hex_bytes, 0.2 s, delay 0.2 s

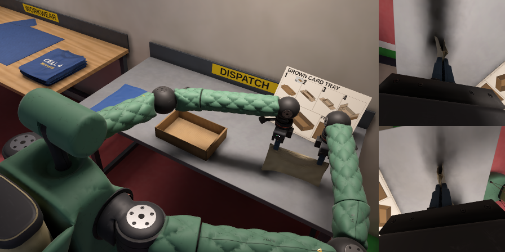R 553 916 849, 0 100 0, -45 0 -89, 3. L 392 917 933, 0 100 0, 45 0 89, 3. Base. Camera 1054, 1 65 76, 100 -2 0

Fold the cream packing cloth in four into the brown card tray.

7F97C97F6800800800FC07FC8427ED800800800F9B800800800
